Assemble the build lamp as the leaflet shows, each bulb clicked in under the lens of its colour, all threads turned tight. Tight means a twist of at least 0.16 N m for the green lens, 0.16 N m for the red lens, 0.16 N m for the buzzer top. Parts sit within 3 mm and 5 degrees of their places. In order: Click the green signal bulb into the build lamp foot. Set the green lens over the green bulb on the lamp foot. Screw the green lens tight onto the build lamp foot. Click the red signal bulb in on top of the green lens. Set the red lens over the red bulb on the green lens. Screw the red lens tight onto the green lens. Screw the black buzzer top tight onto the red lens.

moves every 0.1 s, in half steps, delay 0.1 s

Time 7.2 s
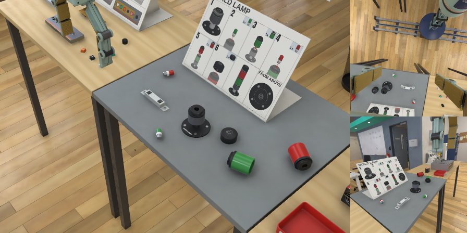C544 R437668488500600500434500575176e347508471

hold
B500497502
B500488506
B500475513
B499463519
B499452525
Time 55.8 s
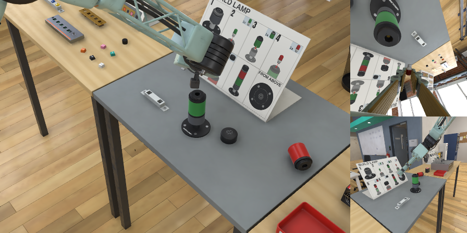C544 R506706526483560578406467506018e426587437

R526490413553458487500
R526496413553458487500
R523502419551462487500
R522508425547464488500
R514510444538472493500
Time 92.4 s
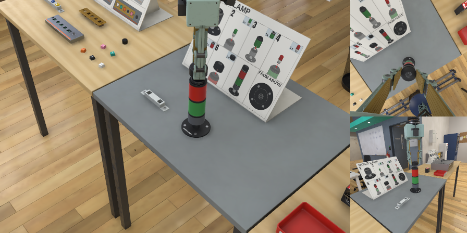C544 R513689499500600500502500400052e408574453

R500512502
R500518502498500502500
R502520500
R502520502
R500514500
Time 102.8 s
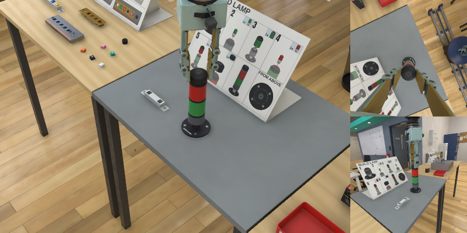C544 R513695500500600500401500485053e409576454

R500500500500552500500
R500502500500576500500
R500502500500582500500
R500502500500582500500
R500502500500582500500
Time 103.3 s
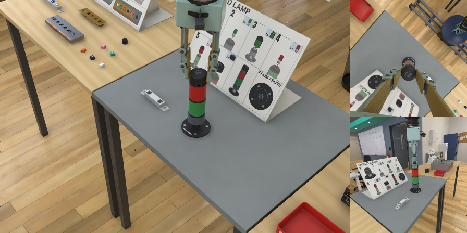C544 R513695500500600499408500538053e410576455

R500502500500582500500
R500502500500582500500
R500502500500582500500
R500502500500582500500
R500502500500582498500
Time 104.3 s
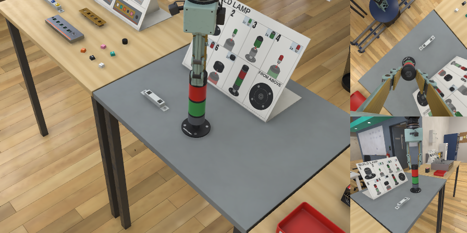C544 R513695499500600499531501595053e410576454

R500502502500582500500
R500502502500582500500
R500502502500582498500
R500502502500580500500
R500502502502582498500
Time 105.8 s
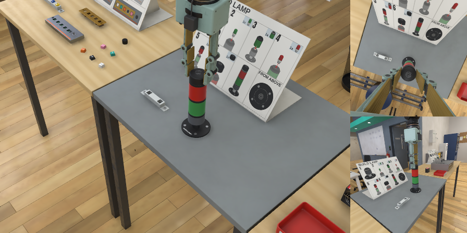C544 R513695500500600499576500435053e410576454

R500500500500528500500
R500500502500520500500
hold
R498500500500506500500
hold
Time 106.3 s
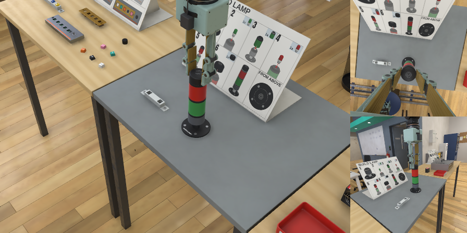C544 R513695500500600499565499424053e410576454

R500500500500504500513
hold
hold
hold
hold
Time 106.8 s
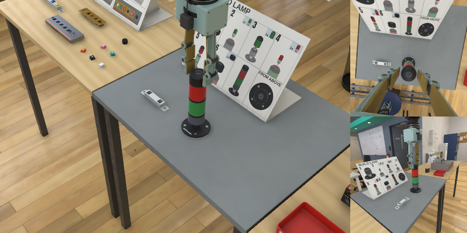C544 R513695500500600500564499423066e410576454

hold
R500488500
R498472500
R494448497
R487432494
R466424486
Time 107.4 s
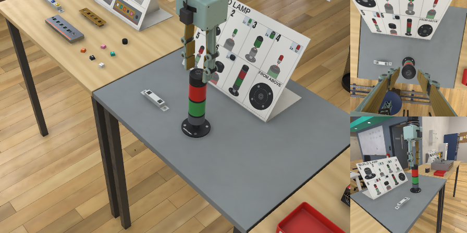C544 R513690499501600500564499423066e408574454

R443424476
R424430468
R421438465
R434456470
R457470480
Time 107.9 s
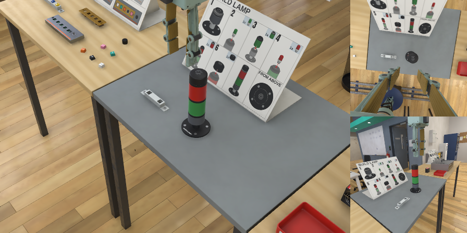C544 R497670492502600500564499423066e389557445

R481490491
R492498497
hold
hold
hold
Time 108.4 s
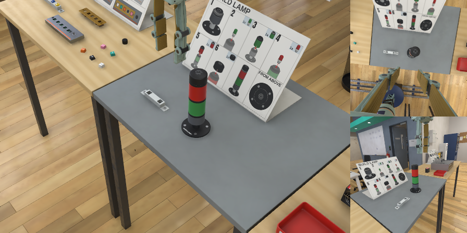C544 R493668490501600500564499423066e387556444

hold
hold
hold
hold
hold
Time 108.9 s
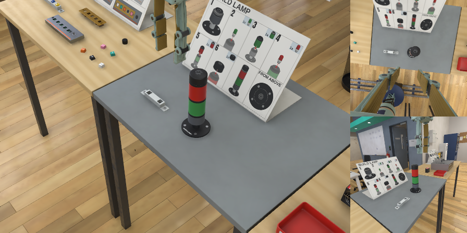C544 R493668490500600500564499423066e387556444

hold
hold
hold
hold
hold
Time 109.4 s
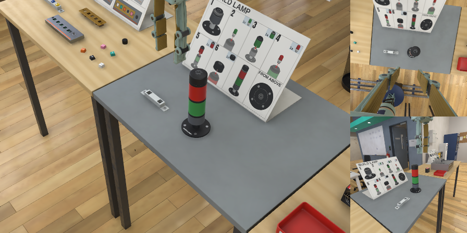C544 R493668490500600500564499423066e387556444

done
